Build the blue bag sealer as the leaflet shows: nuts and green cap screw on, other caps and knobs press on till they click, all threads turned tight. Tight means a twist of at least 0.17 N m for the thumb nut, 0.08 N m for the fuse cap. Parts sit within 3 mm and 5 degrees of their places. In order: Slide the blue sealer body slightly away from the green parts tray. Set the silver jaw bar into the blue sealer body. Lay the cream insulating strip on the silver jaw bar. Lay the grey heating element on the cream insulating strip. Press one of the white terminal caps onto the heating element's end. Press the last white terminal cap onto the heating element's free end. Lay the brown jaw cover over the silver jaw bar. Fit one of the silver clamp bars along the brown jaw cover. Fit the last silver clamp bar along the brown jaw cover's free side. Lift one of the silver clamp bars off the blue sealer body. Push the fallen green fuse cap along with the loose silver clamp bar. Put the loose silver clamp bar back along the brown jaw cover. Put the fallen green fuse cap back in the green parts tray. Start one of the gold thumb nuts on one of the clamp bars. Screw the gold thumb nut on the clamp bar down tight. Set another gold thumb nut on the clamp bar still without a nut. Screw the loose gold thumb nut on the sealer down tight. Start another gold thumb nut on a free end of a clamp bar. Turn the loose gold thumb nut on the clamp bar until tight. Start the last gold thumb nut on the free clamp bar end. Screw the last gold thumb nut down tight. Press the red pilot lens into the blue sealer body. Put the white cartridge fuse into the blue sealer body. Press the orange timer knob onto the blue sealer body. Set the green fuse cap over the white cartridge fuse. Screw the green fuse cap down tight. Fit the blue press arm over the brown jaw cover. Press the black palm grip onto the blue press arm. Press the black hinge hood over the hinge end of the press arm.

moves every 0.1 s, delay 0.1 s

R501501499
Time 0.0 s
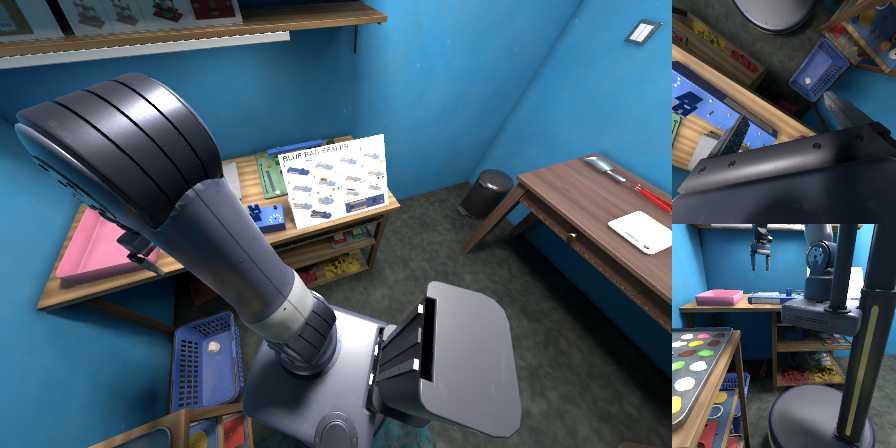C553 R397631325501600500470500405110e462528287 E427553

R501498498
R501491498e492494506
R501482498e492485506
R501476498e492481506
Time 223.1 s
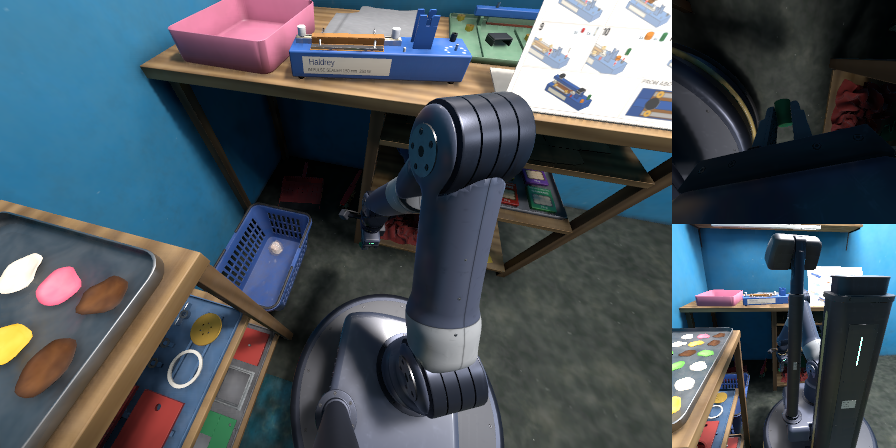C557 R524668341498600501497499600022e533536296 E514556

R498471495499496498500
R498479496500496500500
R499488498
hold
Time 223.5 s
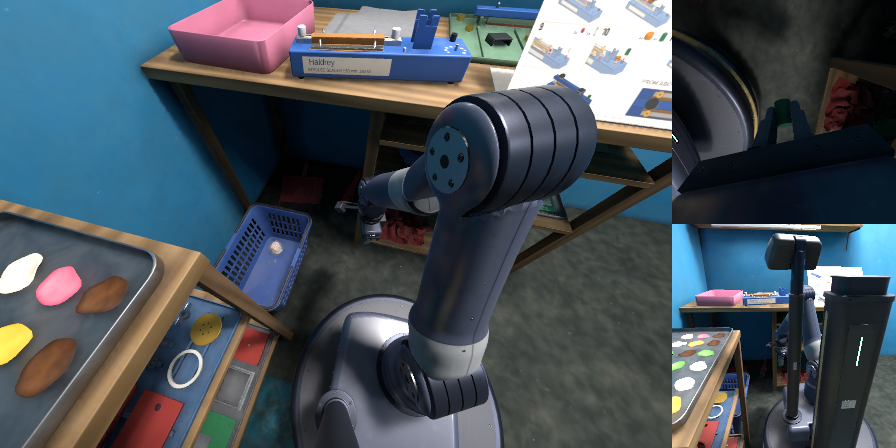C556 R524659340500600500492500600022e534532287 E514556

R500500499500500500500
hold
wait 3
R500498500
R500494500e500498509
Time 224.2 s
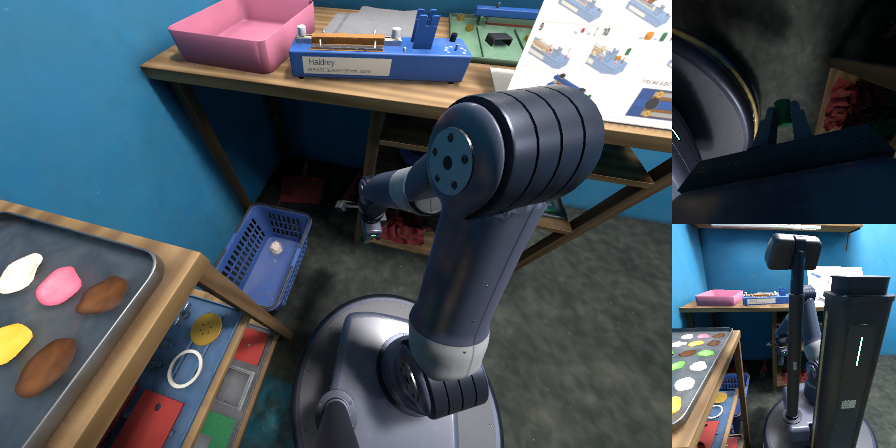C557 R524658340500600500492500600022e535532287 E514556

R500491499e499494510
R500488499e499491511
R500486499e499489510
R500482499e500486509
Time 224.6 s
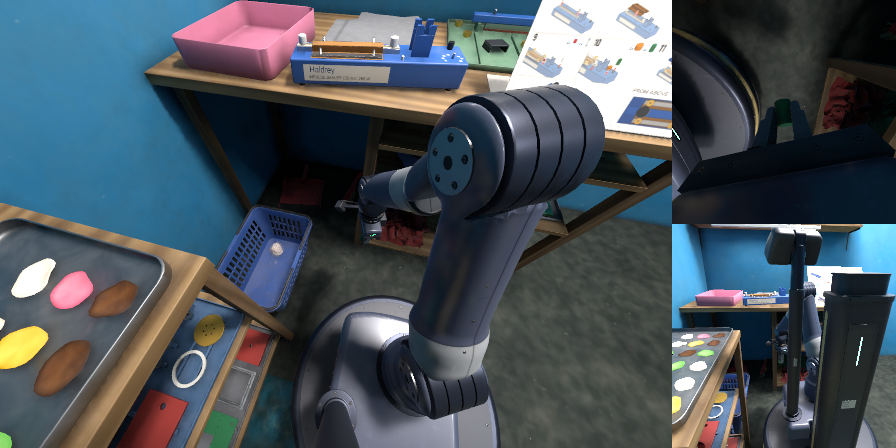C557 R524658340500600500492500600022e534532287 E514556

R500479499e500484508
R500476499e500482507
R500475499e500481507
R500476499e500482507
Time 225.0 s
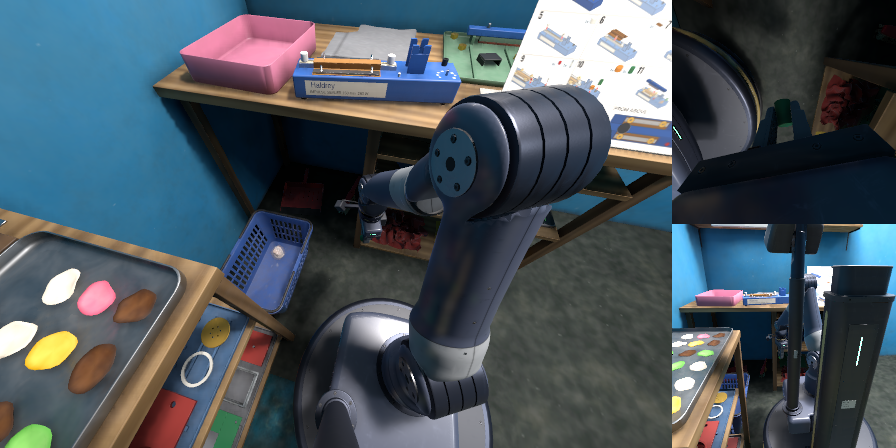C557 R524657340500600500492500600022e535531286 E514556

R500478499e500484509
R500480499e500484510
R500481499e499484511
R500480499e500484511
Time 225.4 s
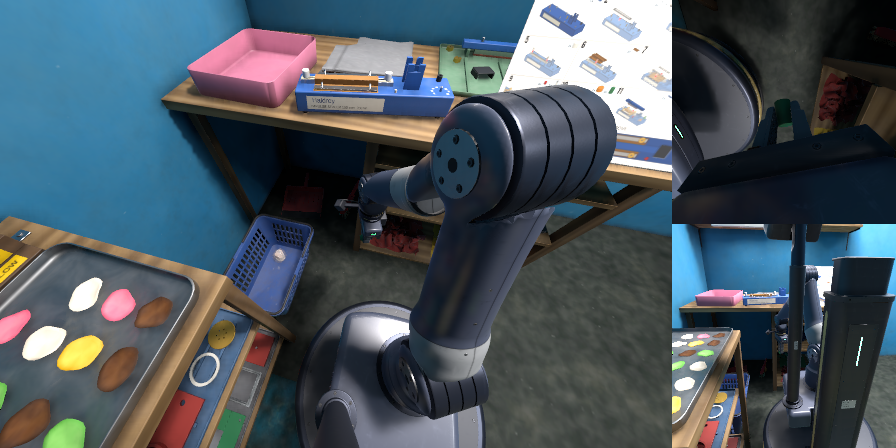C557 R523657340500600500492500600022e535531285 E514556

R500480499e500484510
R500480499e500484510
R500480499e500484510
R500480499e500484511
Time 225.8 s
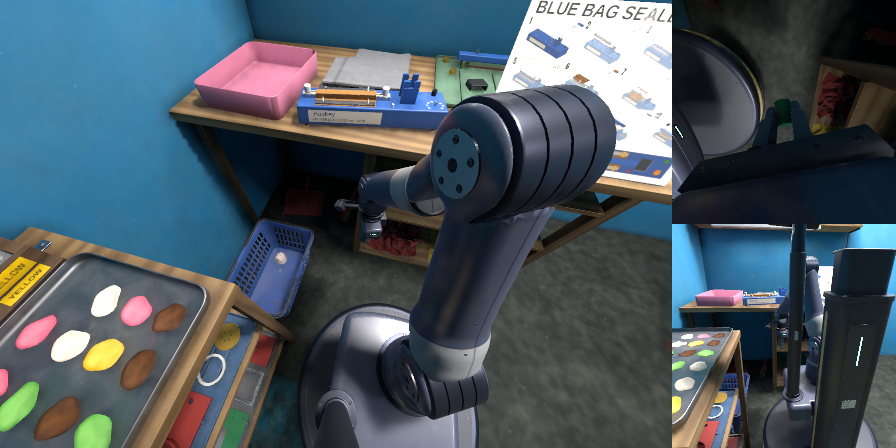C557 R523657339500600500492500600022e535531285 E514556

R500479499e500484510
R501480499e500484510
R501480499e500484511
R500479499e500484511
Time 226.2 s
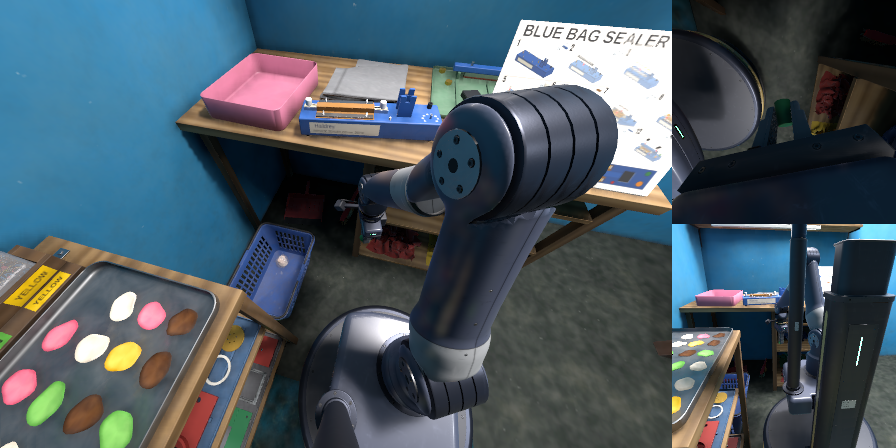C557 R524657339500600500492500600022e535531285 E514556

R500479499e500484511
R500480499e500484511
R500481499e499485512
R500479499e500484511
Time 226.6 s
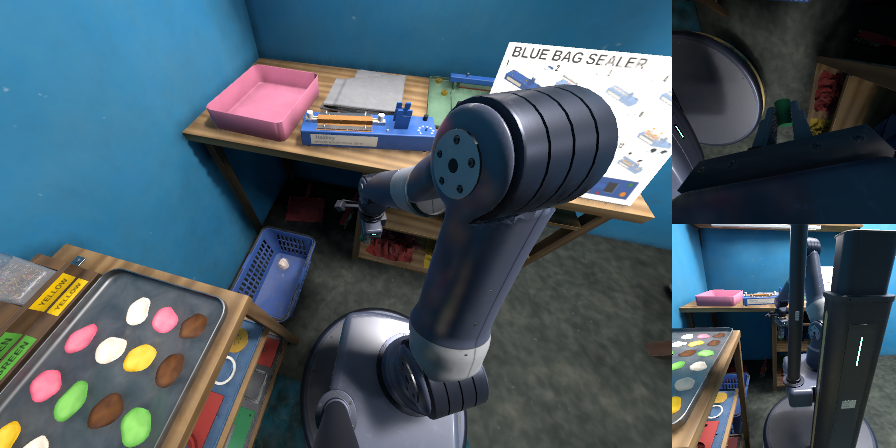C557 R523657339500600500492500600022e534531285 E514556

R500479499e500484511
R500480499e500485512
R500480499e500485511
R500480499e500485511
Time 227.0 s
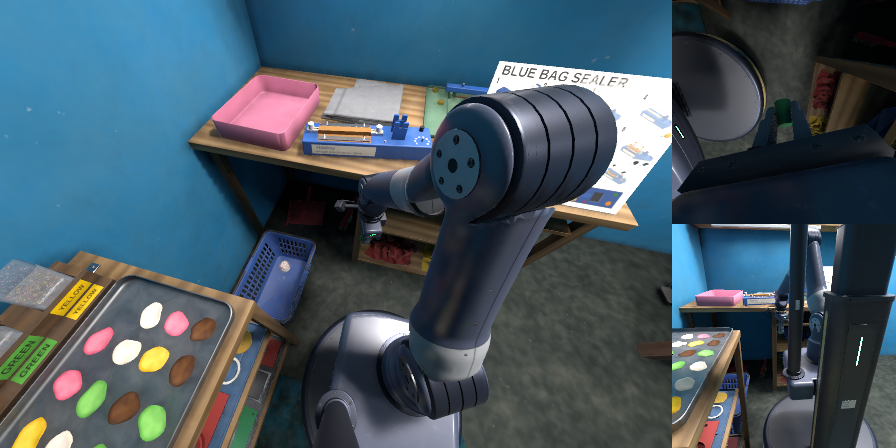C557 R523657339500600500492500600022e534531284 E514556

R500481499e500485512
R500480499e500485512
R500480499e500485512
R500480499e500485512
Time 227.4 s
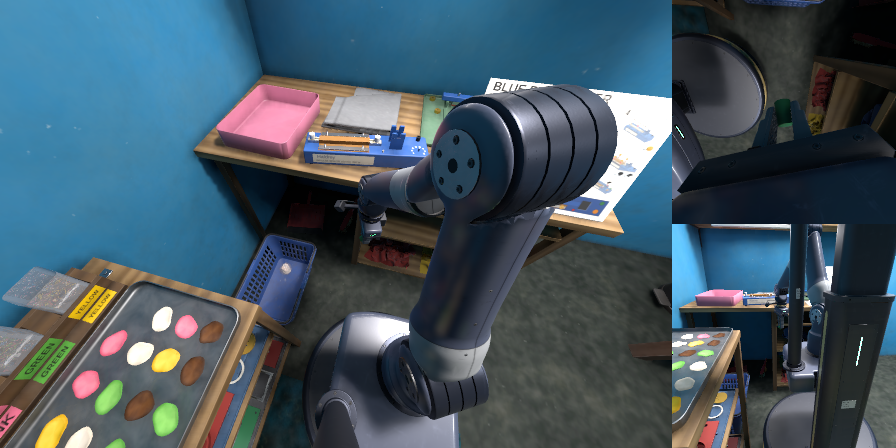C557 R523657339500600500492500600022e534531284 E514556

R501480498e500484512
R501479498e500484511
R500479499e500484511
R500479499e500485512
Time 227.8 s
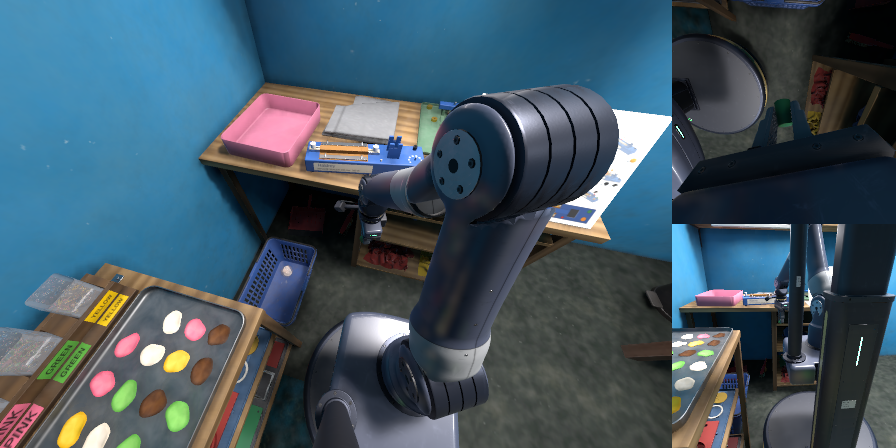C557 R523657339500600500492500600022e534531284 E514556

R500480499e500485512
R500480499e500485512
R500480499e500485513
R500480499e500485513
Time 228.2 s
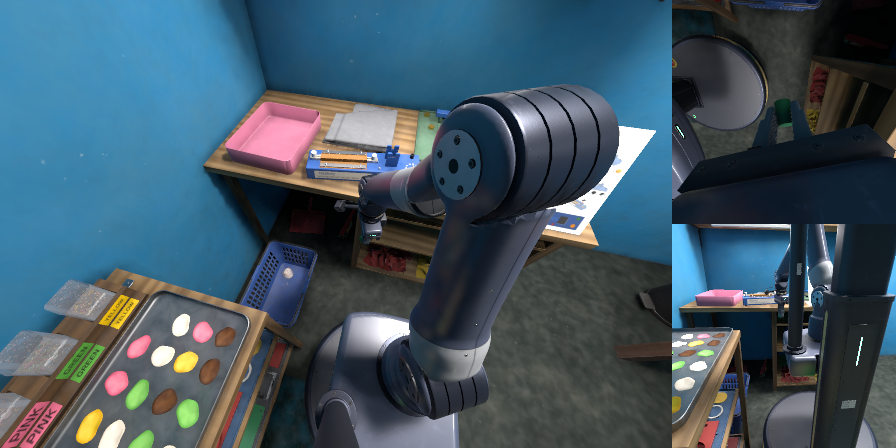C557 R523657339500600500492500600022e534531284 E514556

R500480499e500485512
R500481498e500486513
R500484498e499486515
R500487499e499489517
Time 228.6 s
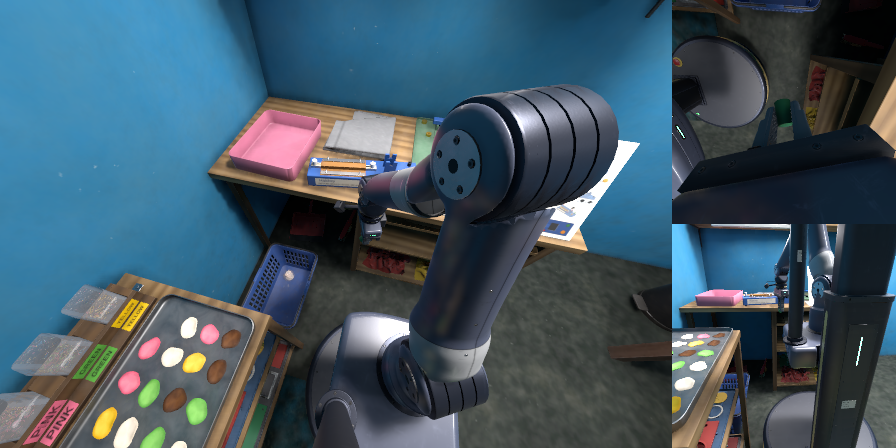C556 R523658338500600500492500600022e534531284 E514556

R500491499e499494515
R501494499e500499513
R501496498e500502512
Re500505512
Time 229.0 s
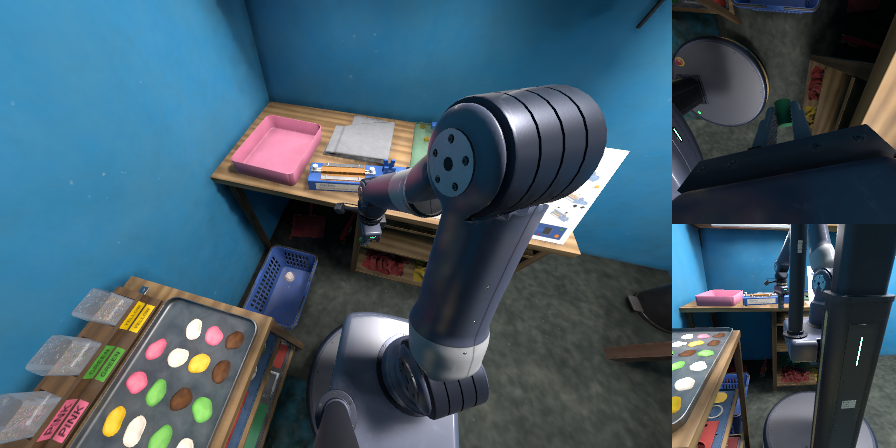C557 R523659338500600500492500600022e534531285 E514556

hold
R500500499
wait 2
R500498498
R500493498e500499512
